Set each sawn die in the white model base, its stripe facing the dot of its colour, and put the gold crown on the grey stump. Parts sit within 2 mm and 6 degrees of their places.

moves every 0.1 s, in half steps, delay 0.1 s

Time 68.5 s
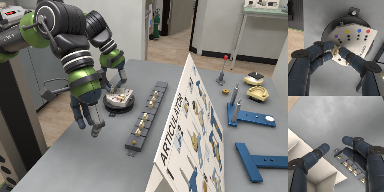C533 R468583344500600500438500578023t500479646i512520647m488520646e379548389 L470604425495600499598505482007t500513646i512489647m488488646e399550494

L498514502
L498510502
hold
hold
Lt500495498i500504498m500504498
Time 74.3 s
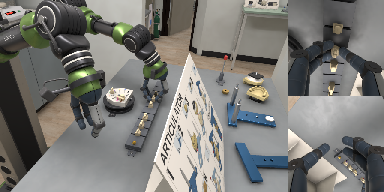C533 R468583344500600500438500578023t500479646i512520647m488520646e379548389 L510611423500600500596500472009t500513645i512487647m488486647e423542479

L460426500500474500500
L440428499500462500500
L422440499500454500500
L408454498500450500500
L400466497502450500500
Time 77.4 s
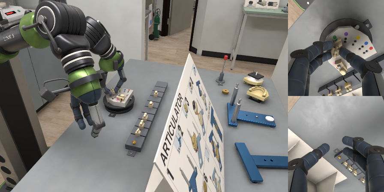C533 R468583344500600500438500578023t500479646i512520647m488520646e379548389 L471605422497600499588503548009t500513645i512487647m488486647e406548484

L498506502
hold
hold
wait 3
L498500504
hold
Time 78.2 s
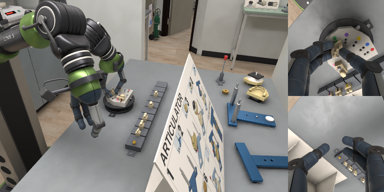C533 R468583344500600500438500578023t500479646i512520647m488520646e379548389 L471606422497600499588503548009t500513645i512487647m488486647e406548484

hold
hold
Lt500496499i500504499m500504499
Lt500499500i500501500m500501500
Lt500501500i500499500m500499500
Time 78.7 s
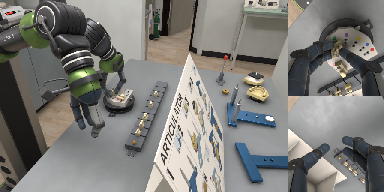C533 R468583344500600500438500578023t500479646i512520647m488520646e379548389 L471606422497600499588503548009t500513645i512487647m488486647e405548484

Lt500503500i500498500m500498500
Lt500504500i500497500m500497500
Lt500505500i500495500m500496500
Lt500507500i500495499m500495499
Lt500507500m500498499
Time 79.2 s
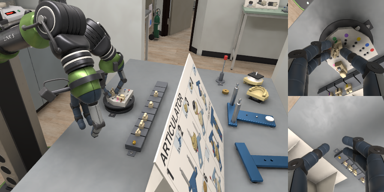C533 R468583344500600500438500578023t500479646i512520647m488520646e379548389 L470606422497600499588503548017t500517645i512483647m488482647e405548484

Lt500506501m500499500
hold
L500496502t500503501
L500482500
L504466496500502500500
L514450479500512500500t500499500
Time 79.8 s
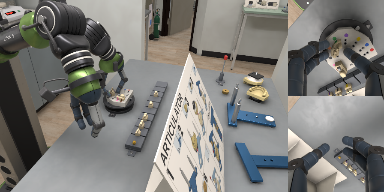C533 R468583344500600500438500578023t500479646i512520647m488520646e379548389 L471605422497600499588503548025t500523646i512480646m488480647e406548484

L528446463500524500500t500498500
L543452442500536498500t500497500
L552466429500542498500
L559478422500546498500
L561488418500548498500
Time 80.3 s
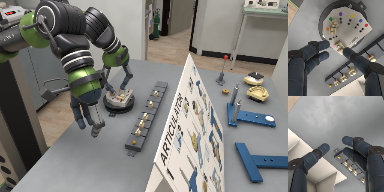C533 R468583344500600500438500578023t500479646i512520647m488520646e379548389 L477597414497600500594503533023t500521646i512480646m488480647e410546478

L563494418498550498500
L561500418498550496500
L561508420498550496500
L559516422498548498500
L554526427498546498500
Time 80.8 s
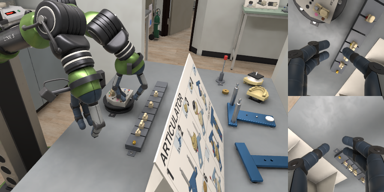C533 R468583344500600500438500578023t500479646i512520647m488520646e379548389 L489596397499600501600501499023t500520646i512480646m488480647e420539466

L547536439496540498500
L531542459496532498500
L517540478496520498500
L505528492
hold
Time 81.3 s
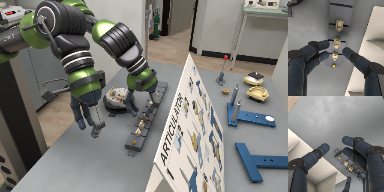C533 R468583344500600500438499578023t500479646i512520647m488520646e379548389 L498603385500600501596501473023t500520646i512480646m488480647e428531457

L500504502498502500500
hold
hold
L500502504
L500516502
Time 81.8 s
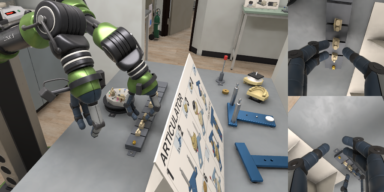C533 R468583344500600500438499578023t500479646i512520647m488520646e379548389 L499605385500600500596500471023t500520646i512480646m488480647e429530456

L498532502
L498540502
L498540502
L498530502
L498522504
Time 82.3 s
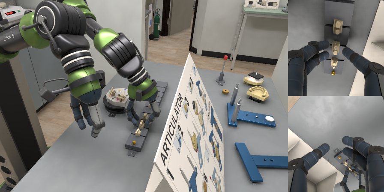C533 R468583344500600500438500578023t500479646i512520647m488520646e379548389 L499611385500600500596500471023t500520646i512480646m488480647e430528454

L498512504
hold
hold
Lt500495500i500504500m500505500
Lt500494500
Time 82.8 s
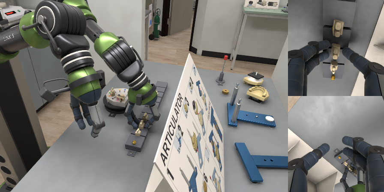C533 R468583344500600500438500578023t500479646i512520647m488520646e379548389 L499614385500600500596500471022t500520646i512480646m488481647e431527453

Li500504500m500506500
Lt500494500i500505500m500506500
Lt500494500m500506500
Lt500499499i500502500m500501499
Lt500496498i500502499m500504498
Lt500493497i500504498m500505497
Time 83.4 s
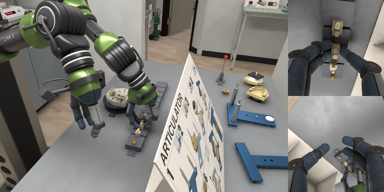C533 R468583344500600500438500578023t500479646i512520647m488520646e379548389 L499614385500600500596500471012t500515646i512485647m488486647e431527453

L498498504m500505498
L498486504
L498472504t500494498
L495454506500496500500
L493442511500490500500
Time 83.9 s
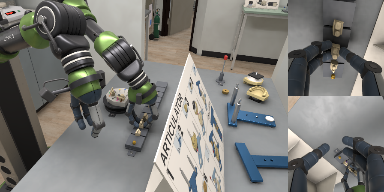C533 R468583344500600500438499578023t500479646i512520647m488520646e379548389 L499613385500600500596500471010t500513646i512485646m488486647e431528454

L486438521500478500500
L479440528500466500500
L472448537500456500500
L467456543500452500500
L465464546500452500500
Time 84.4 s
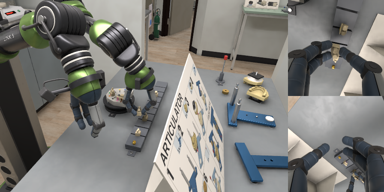C533 R468583344500600500438499578023t500479646i512520647m488520646e379548389 L496602389500600500599500487010t500513646i512485646m488486647e426533459

L462470550502452500500
L460476552502450500500
L460480554502450500500
L460484554500450500500
L460488556502452500500
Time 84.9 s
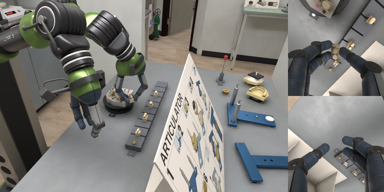C533 R468583344500600500438499578023t500479646i512520647m488520646e379548389 L489596398500600500598500521010t500513646i512485646m488486647e420538464

L458492556502452500500
L458496556502452500500
L458498556500452502500
L458502556500452502500
L460508554500452500500
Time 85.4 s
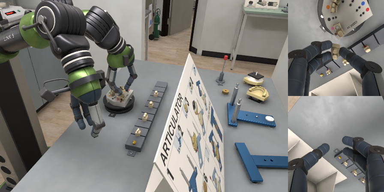C533 R468583344500600500438499578023t500479646i512520647m488520646e379548389 L481594409501600500585500553010t500513646i512485646m488486647e415542470

L462516550502454500500
L472524539502462500500
L481528526502474500500
L490524515
hold
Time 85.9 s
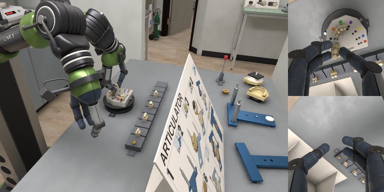C533 R468583344500600500438500578023t500479646i512520647m488520646e379548389 L474598418500600500566499575010t500513646i512485646m488486647e412544475

L498504504500498502500
L498500502
hold
hold
L498502502498504500500
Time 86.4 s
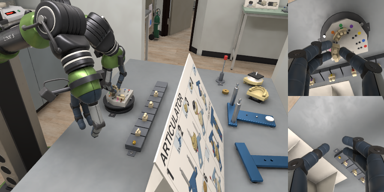C533 R468583344500600500438500578023t500479646i512520647m488520646e379548389 L474600418500600501564500577010t500513646i512485646m488486647e412544475

L498506502498510502500
L498510502498512504500
L500512502498510504500
L500512502
L500512502
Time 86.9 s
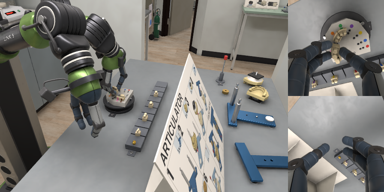C533 R468583344500600500438500578023t500479646i512520647m488520646e379548389 L474601418498600499568502573010t500513646i512485646m488486647e412545476

L498512502
L498512502
L498512502
L498512502
L498512502
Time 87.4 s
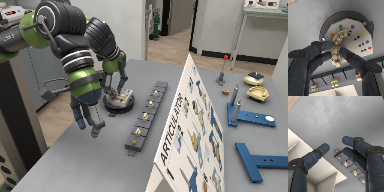C533 R468583344500600500438500578023t500479646i512520647m488520646e379548389 L474604418498600499569502572010t500513646i512485646m488486647e411545476

L498512502
L500510502
L500508502
hold
L498500502
